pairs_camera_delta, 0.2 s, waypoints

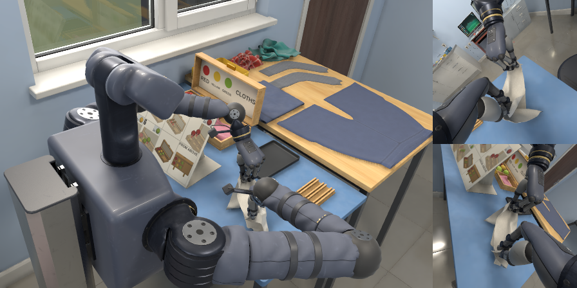R 112 214 1301, -7 80 60, 8 -59 80, 0, tips 13 39 125, 24 47 125, 7 50 125, -10 43 56, -22 41 51. L 97 115 1401, -7 80 60, -62 -50 61, 0, tips 14 -38 125, 24 -47 124, 7 -48 125, -10 -43 56, -22 -42 51. Base. Camera 1061, 7 -80 -60

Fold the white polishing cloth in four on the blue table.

R: position x=+4 y=-14 z=-22 rotation rx=-0.1 ry=-0.3 rz=-0.2 thumb thumb_x=+6 thumb_y=+38 thumb_z=-20 index index_x=-6 index_y=-16 index_z=-8 middle middle_x=-2 middle_y=-16 middle_z=-10 ring ring_x=+0 ring_y=+0 ring_z=+0 little little_x=+1 little_y=-1 little_z=+1 | L: position x=-3 y=-10 z=-17 rotation rx=-0.1 ry=+1.1 rz=+0.8 thumb thumb_x=+6 thumb_y=-37 thumb_z=-19 index index_x=-7 index_y=+16 index_z=-8 middle middle_x=-3 middle_y=+18 middle_z=-11 ring ring_x=+0 ring_y=+0 ring_z=+0 little little_x=+1 little_y=+1 little_z=+1 | base forward=+0 left=+0 turn_left=+0.0
